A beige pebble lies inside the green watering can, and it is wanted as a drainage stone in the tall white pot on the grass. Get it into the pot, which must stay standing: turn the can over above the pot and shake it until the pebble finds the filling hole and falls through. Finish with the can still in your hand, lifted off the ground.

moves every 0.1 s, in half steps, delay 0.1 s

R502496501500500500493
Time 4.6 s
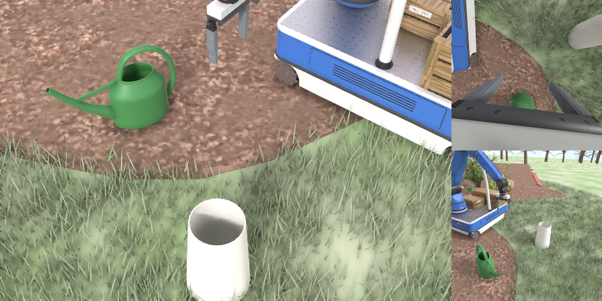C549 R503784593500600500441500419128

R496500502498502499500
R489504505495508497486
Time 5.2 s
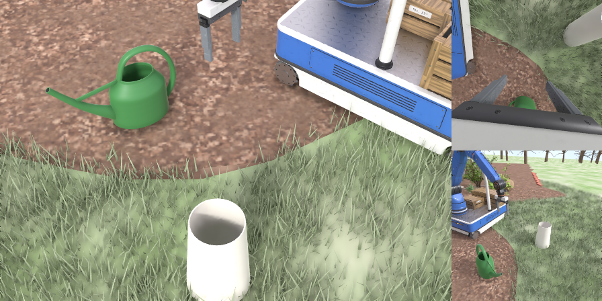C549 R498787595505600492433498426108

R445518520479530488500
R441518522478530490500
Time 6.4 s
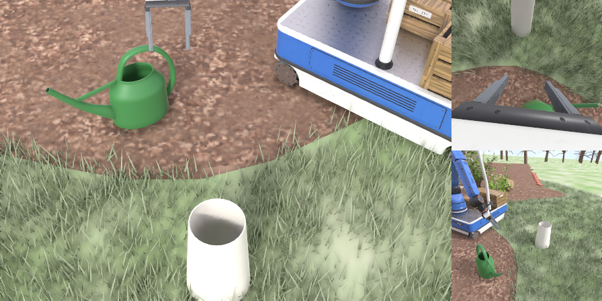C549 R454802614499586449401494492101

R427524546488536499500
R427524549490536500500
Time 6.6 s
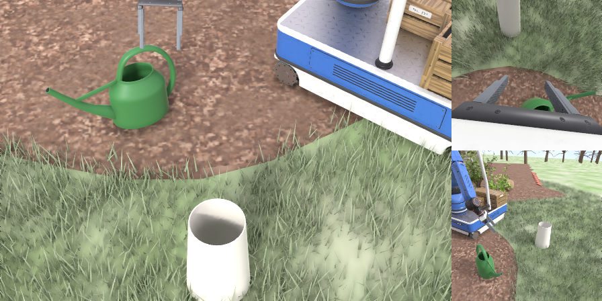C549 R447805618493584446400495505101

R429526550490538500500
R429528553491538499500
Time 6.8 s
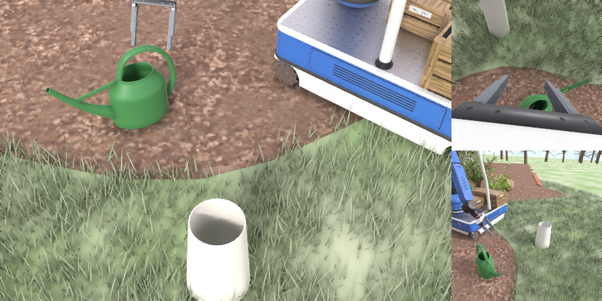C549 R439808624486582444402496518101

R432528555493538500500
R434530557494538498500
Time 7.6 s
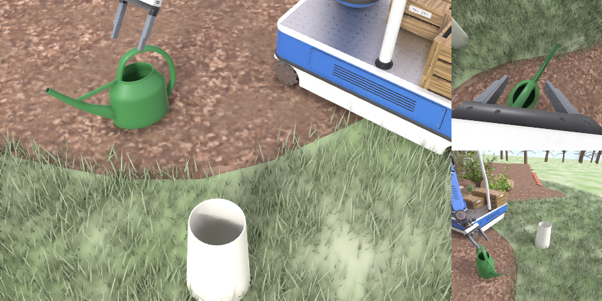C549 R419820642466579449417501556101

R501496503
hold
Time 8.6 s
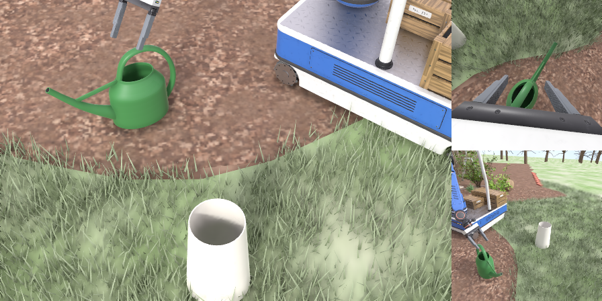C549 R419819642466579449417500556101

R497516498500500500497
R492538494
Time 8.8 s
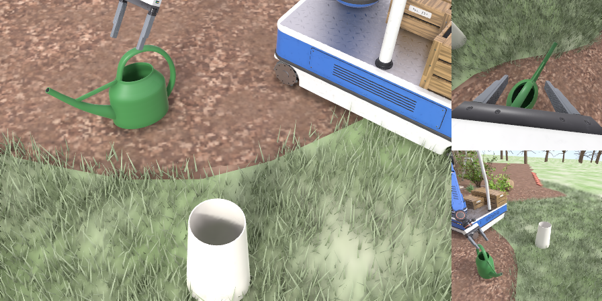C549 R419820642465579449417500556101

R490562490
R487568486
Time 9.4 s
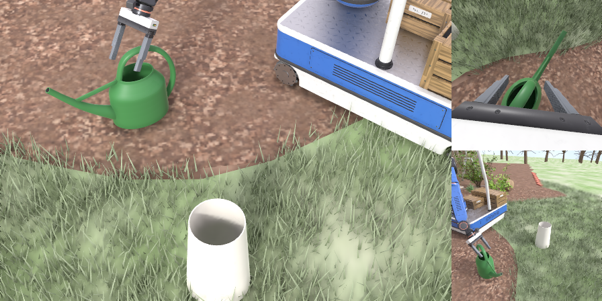C549 R415843638466579448416500555098

R494534491
R495524494
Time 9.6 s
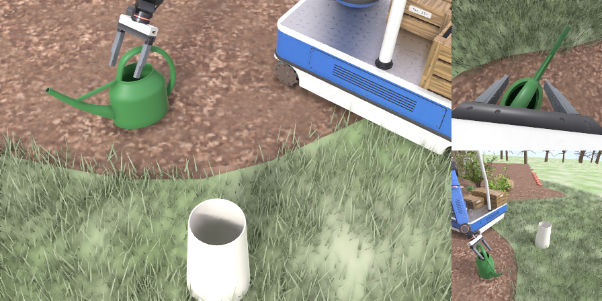C549 R415848637466579448417500555098

R497508498
hold
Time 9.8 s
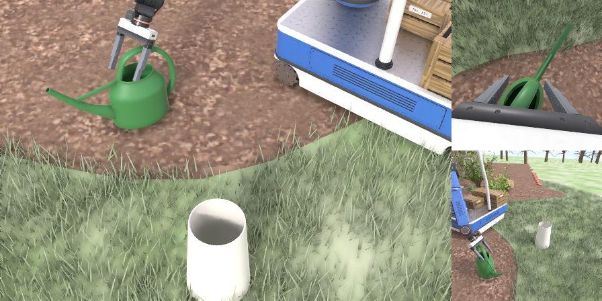C549 R414849636466579448417500555098

hold
R500496500500500500460
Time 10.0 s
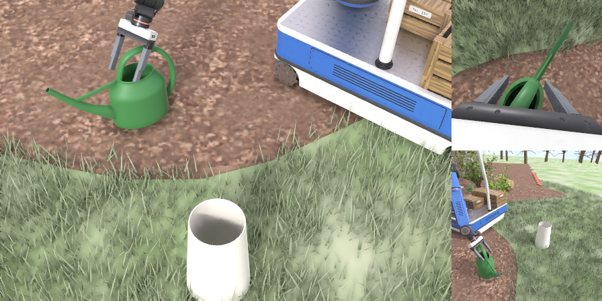C549 R414849636466579448417500555098

R500496500500500500460
R500496500500500500460
hold
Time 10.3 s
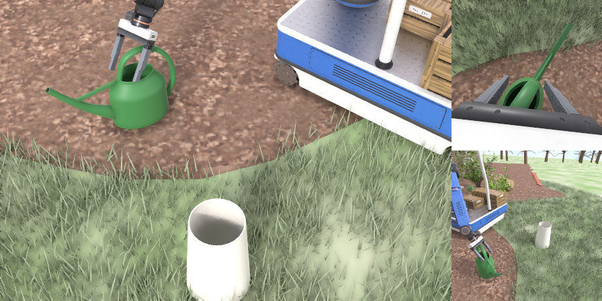C549 R414849636466579448417500555098

R502494501500500500460
R503496499500500500460
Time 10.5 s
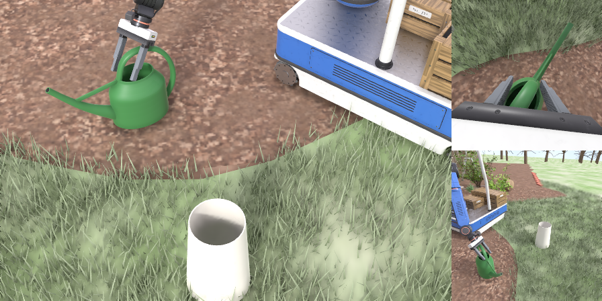C549 R414849636466579449417500555058

R501496498500500500460
R500496500500500500460
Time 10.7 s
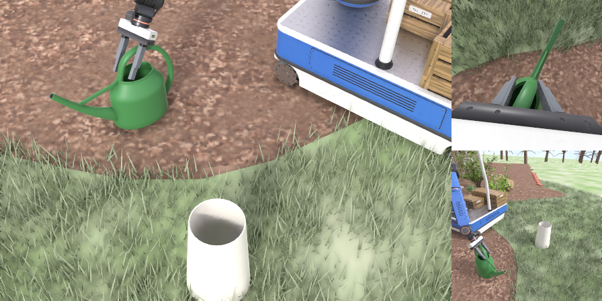C549 R414849636466579449417500555058

R500494500500500500460
R503496499500500500460
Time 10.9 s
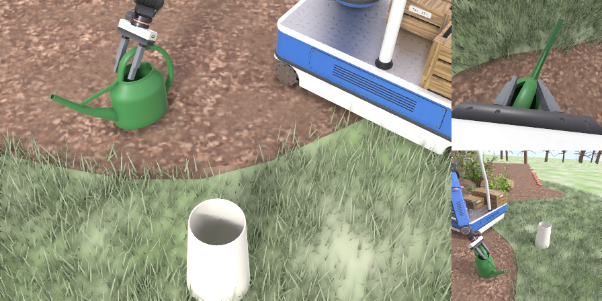C549 R414849636466579449417500556028

hold
hold
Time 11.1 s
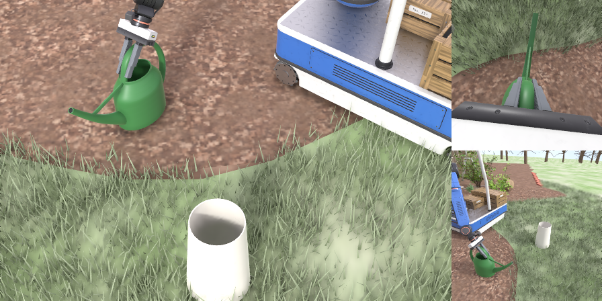C549 R414849636466579449417500555026

hold
R502484501
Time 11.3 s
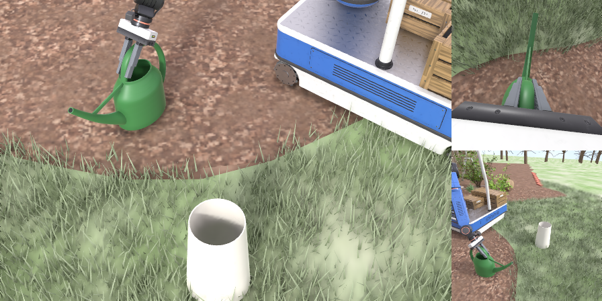C549 R414849636466579449417500555026

R502470501
R500446500
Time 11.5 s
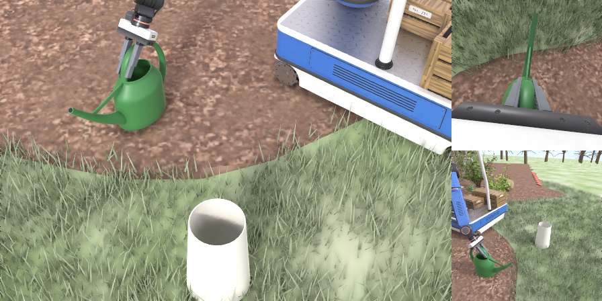C549 R414848636466579449417500556026

R500428500
R500414500
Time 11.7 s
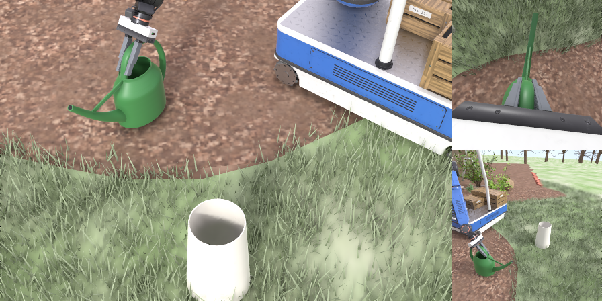C549 R414843636466579449417500556026

R502416501
R500428500
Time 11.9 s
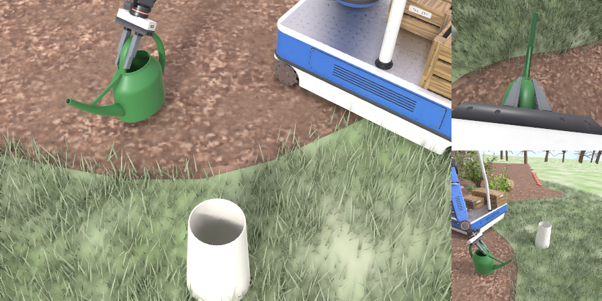C549 R414835636466579449417500556026

R500448500
R500470500
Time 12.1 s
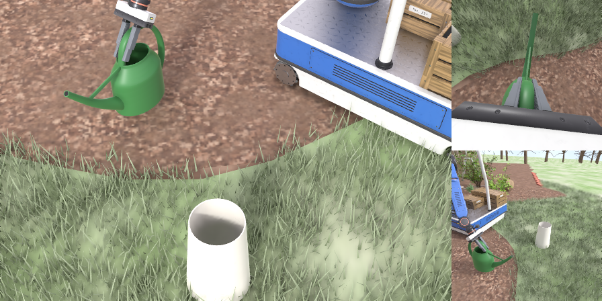C549 R414829636466579449417500556026

hold
hold
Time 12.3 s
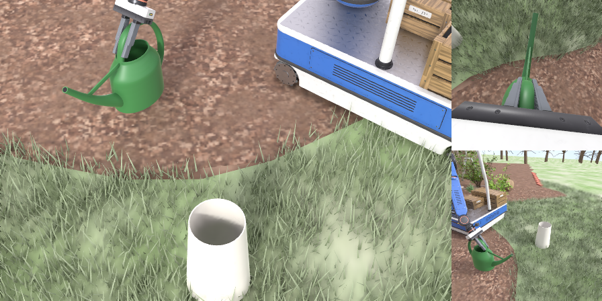C549 R414827636466579449417500556026

hold
R502492501
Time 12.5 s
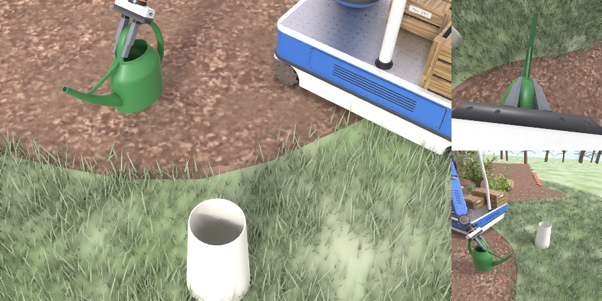C549 R414827636466579449417500556026

R511490495498500499500
R525486485496500495500
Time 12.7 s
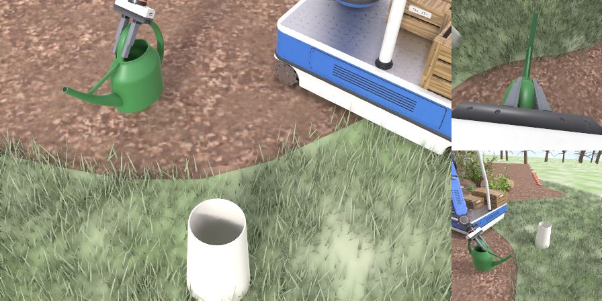C549 R414827636466579449417500556026

R545482470494500488500
R561474454491502484500
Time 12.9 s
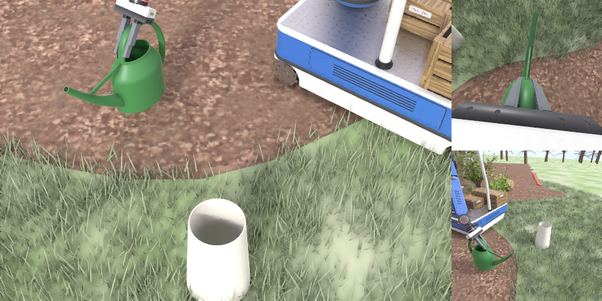C549 R417826634468579447417503556026

R575470440486502481500
R584466432483502479500
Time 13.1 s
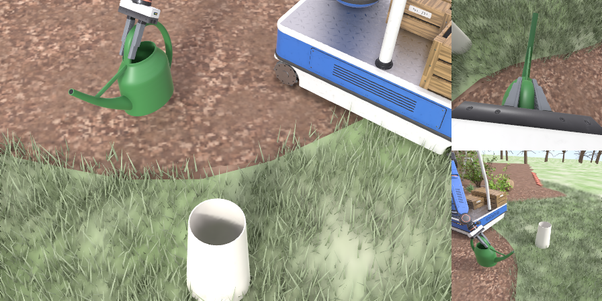C549 R424824629472579445418511556026

R589468428483502476500
R589466421484502477500
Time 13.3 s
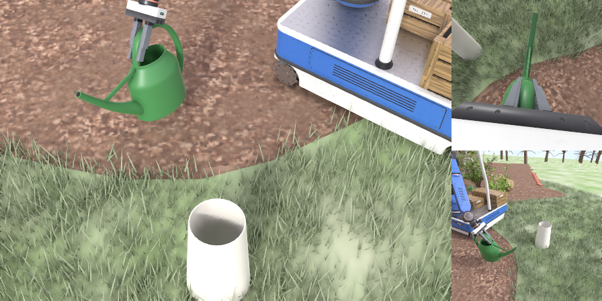C549 R430822624477577441419519556026

R587466417484502477500
R584466414483502476500
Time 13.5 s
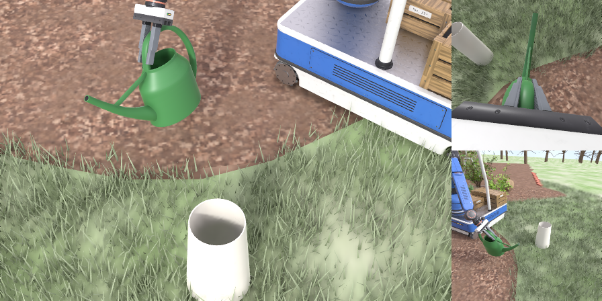C549 R442818613484575436423531555026

R579468414483502476500
R575468409483500476500
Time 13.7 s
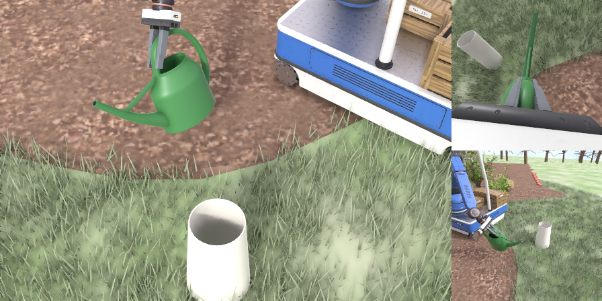C549 R450816605490572431427541554026

R572468406481500475500
R570468405480502476500
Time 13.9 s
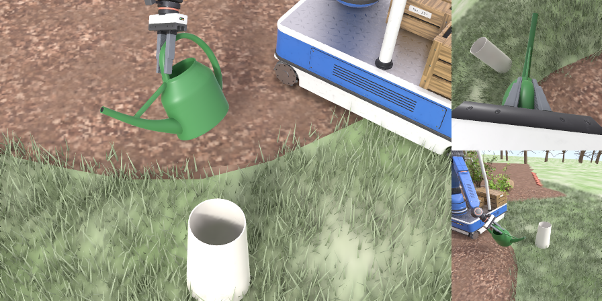C549 R458813595496569427431550552026

R569468404480502476500
R566468402481502475500
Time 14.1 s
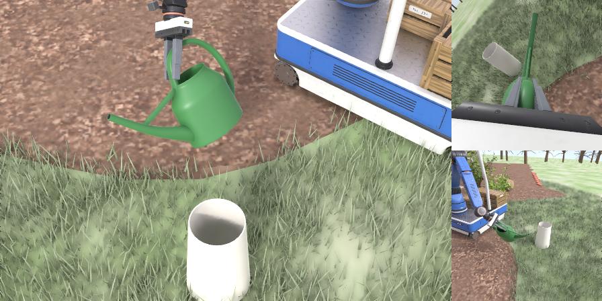C549 R465811585500563423436559549026

R561470398481502475500
R557472396480502476500
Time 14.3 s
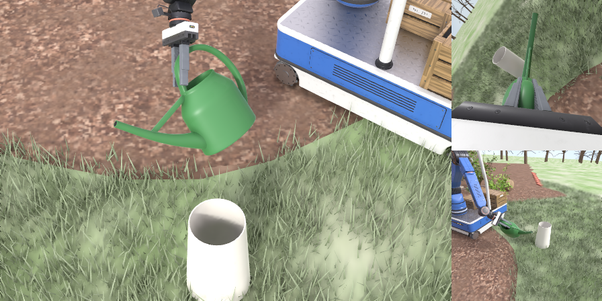C549 R471808575505558419442568545026

R553472396480502476500
R551472394481502475500
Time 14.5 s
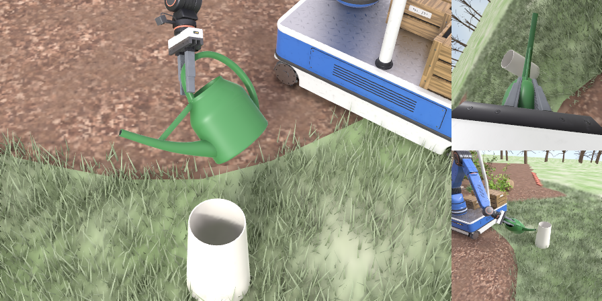C549 R477806565508552415448575541026

R548472392481502475500
R544474391478502475500
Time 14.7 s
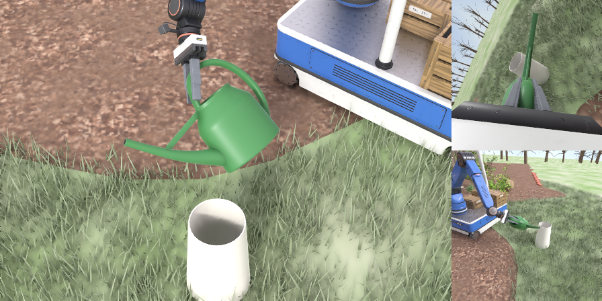C549 R482804554511546412456582537026

R539474391478502475500
R536478389478500475500
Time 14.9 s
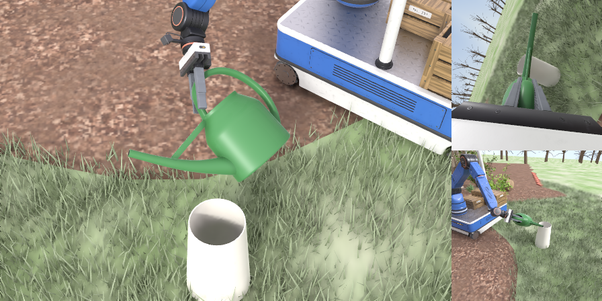C549 R485802545513540409461586532026

R533476386480500476500
R527478387478502475500
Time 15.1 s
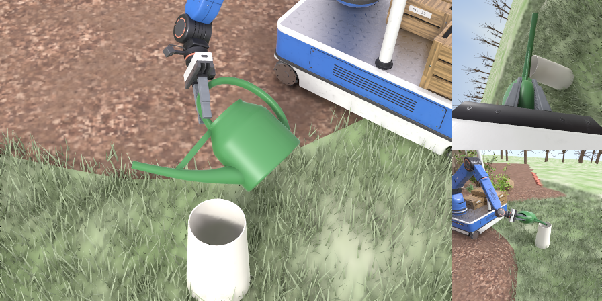C549 R490800531517530406471592525026

R524478385477504477500
R519482384477504477500
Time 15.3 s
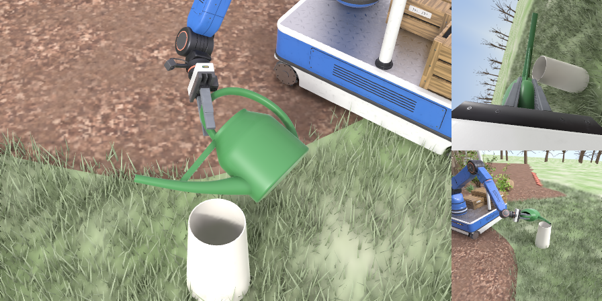C549 R493798519518522404479596519026

R516482385480502479500
R512486384484502481500
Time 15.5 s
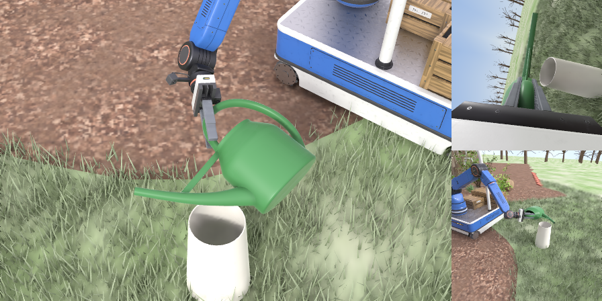C549 R495797507517514403487598512026

R508486384486502485500
R503490383486502488500
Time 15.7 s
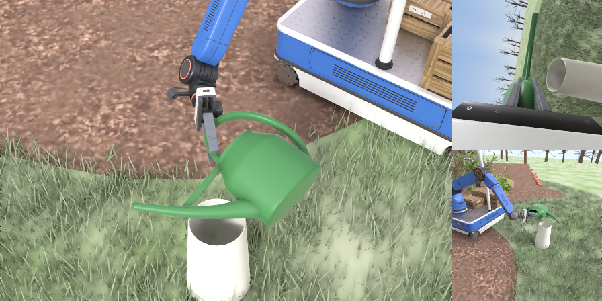C549 R496796496517509402492599508026

R499492382490502490500
R495496385
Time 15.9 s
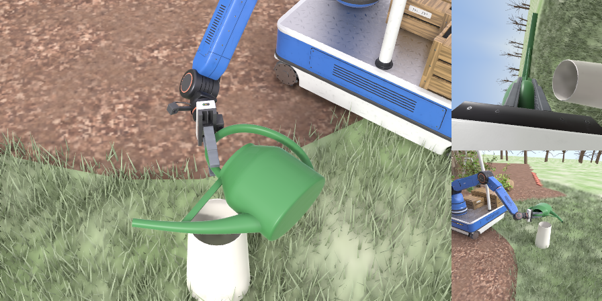C549 R496796484517505402495600504026

R493494391495504497500
R489496403
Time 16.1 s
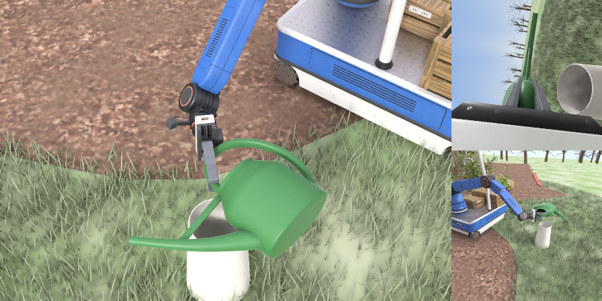C549 R495796472517505401496600504026

R491496418
R489496439
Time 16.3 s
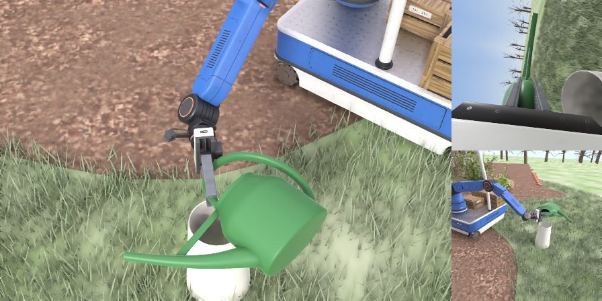C549 R495797462515505401496600504026

R493494461497502498500
R496494481
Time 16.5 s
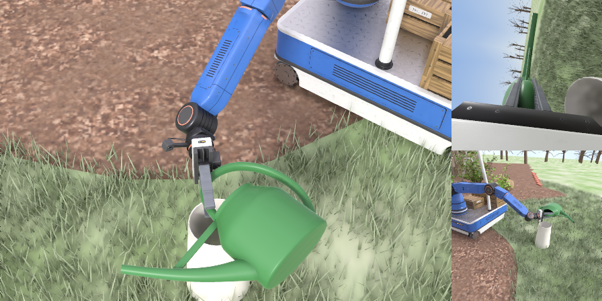C549 R494797457515505401496600504026

hold
hold
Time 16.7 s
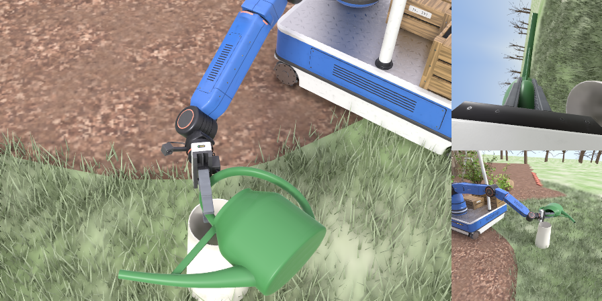C549 R493797455514505401496600504026

hold
R502492501496500495500
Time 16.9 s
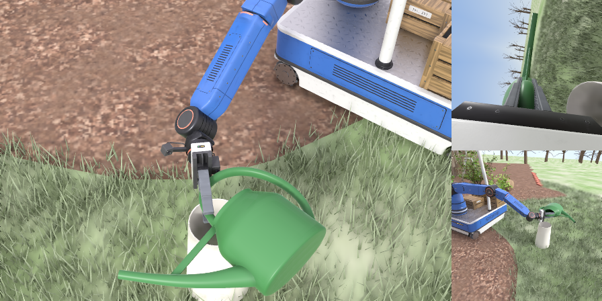C549 R493797455514505401496600504026

R502494501493500493500
R498496503487500486500
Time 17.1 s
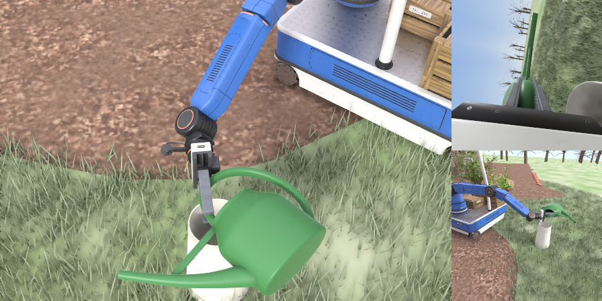C549 R493797455514504401497600503026

R498500503483500483500
R503496499479500481500
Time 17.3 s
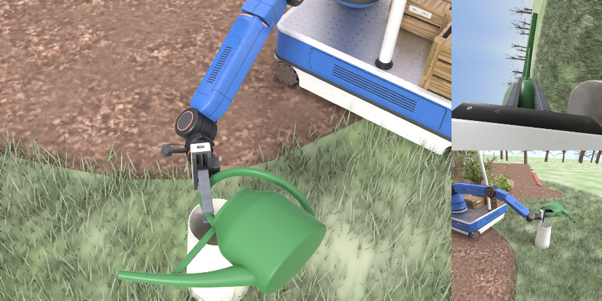C549 R493797455515501401500600501026

R508496496480500479500
R490502510482500480500
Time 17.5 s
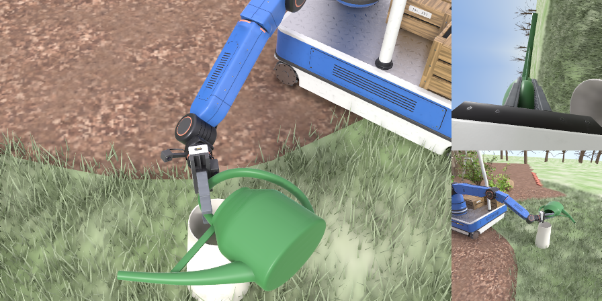C549 R493798455514491401508599492026

R472506527484500484500
R486498513486500488500
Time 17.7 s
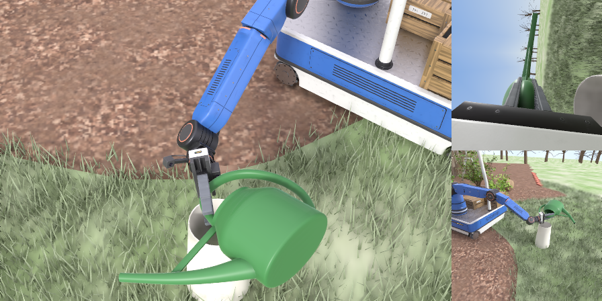C549 R492799457513485402514598487026

R516490487486500488500
R509492494489500488500
